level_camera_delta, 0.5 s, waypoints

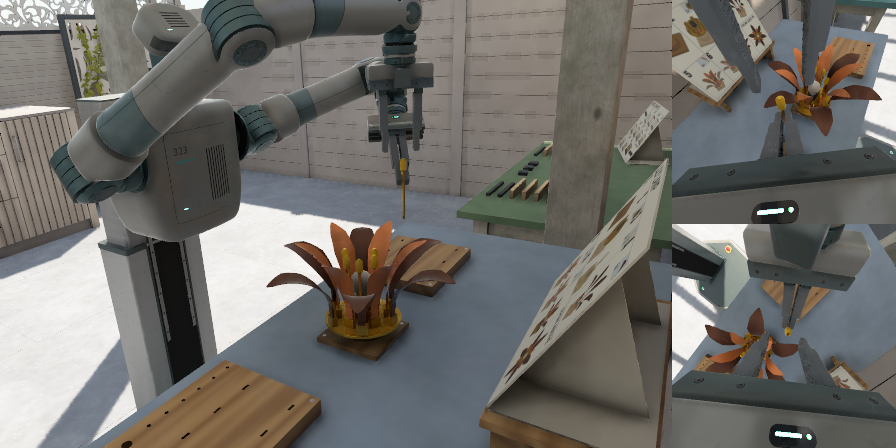R 126 220 1066, 0 100 0, 100 0 2, 54. L 132 299 1089, 2 68 -73, -100 1 -3, 5. Base. Camera 578, -2 34 94, 100 5 0

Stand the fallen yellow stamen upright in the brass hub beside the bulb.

R504504507501500499500 L499500500500500500495 B500500500
